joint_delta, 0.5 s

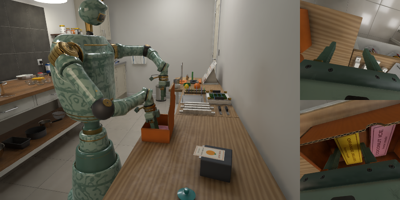R joints 49 20 -74 98 68 -105 102, 435 -50 38, 23 2 -97, -3 100 1, 54. L joints 98 57 -114 113 105 -82 81, 419 282 141, 0 -1 -100, -2 100 -1, 73. Torso joints 362. Base. Camera 651 -996 500, -24 93 -28, 97 24 -3

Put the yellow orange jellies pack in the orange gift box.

R499501500500499501499526 B500500500
